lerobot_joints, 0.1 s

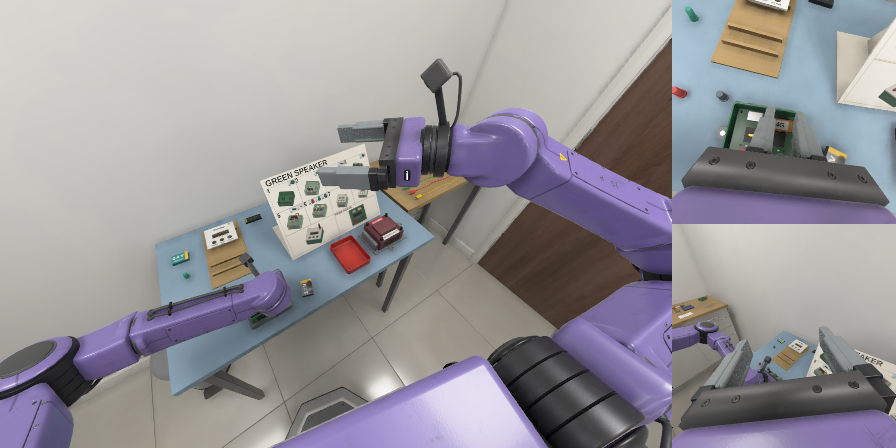R joints 163 87 51 138 106 37 -14, 419 -131 512, 59 78 -21, 81 -57 14, 94. L joints 68 30 84 112 -8 108 67, 502 71 79, 63 15 -77, 23 -97 0, 27. Torso joints 832. Base. Head -19 48. Camera 125 -26 697, 63 -22 -74, -33 -95 0
{"right_j1.pos": 163.2, "right_j2.pos": 86.7, "right_j3.pos": 51.2, "right_j4.pos": 138.2, "right_j5.pos": 105.7, "right_j6.pos": 36.6, "right_j7.pos": -13.8, "right_grip.pos": 100, "left_j1.pos": 68.3, "left_j2.pos": 30.2, "left_j3.pos": 84.1, "left_j4.pos": 112.3, "left_j5.pos": -8.0, "left_j6.pos": 107.9, "left_j7.pos": 66.7, "left_grip.pos": 29, "t1.pos": 832.2, "forward.pos": 0.0, "left.pos": 0.0, "turn_left.pos": 0.0, "pan.pos": -19.0, "tilt.pos": 47.9}

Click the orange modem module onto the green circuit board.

{"right_j1.pos": 163.2, "right_j2.pos": 86.7, "right_j3.pos": 51.3, "right_j4.pos": 138.2, "right_j5.pos": 105.7, "right_j6.pos": 36.6, "right_j7.pos": -13.7, "right_grip.pos": 100, "left_j1.pos": 67.5, "left_j2.pos": 30.1, "left_j3.pos": 83.9, "left_j4.pos": 110.6, "left_j5.pos": -8.5, "left_j6.pos": 105.8, "left_j7.pos": 66.9, "left_grip.pos": 0, "t1.pos": 832.2, "forward.pos": 0.0, "left.pos": 0.0, "turn_left.pos": 0.0, "pan.pos": -19.0, "tilt.pos": 47.9}
